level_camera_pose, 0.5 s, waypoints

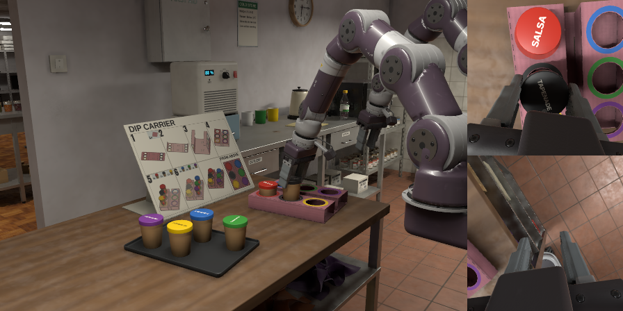R 447 292 1388, -14 95 27, 89 0 46, 40. L 165 351 1174, -22 95 24, 74 0 67, 58. Base. Camera 447, 0 23 97, 100 1 0
R612573597486595527589500546040 L541588543478595524574500567058 B500500500

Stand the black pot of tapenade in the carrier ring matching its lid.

L541595544478595524575500567053
